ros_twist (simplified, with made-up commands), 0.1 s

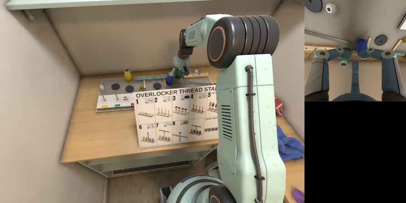R 641 -30 135, 18 1 -98, 44 89 9, 22, tips 0 -19 133, 16 9 132, -16 10 133. Base. Camera 41 201 707, 58 -7 -81, -12 -99 0

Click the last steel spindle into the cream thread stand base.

twist: {linear: {x: 0.083, y: -0.206, z: -0.005}, angular: {x: 0.08, y: -0.12, z: -0.65}}
gripper: {position: 0.022}
thumb: {thumb_x: 0.000, thumb_y: 0.000, thumb_z: 0.000}
index: {index_x: 0.000, index_y: 0.000, index_z: 0.000}
middle: {middle_x: 0.000, middle_y: 0.000, middle_z: 0.000}
cmd_vel: {linear: {x: 0.000, y: 0.000}, angular: {z: 0.00}}
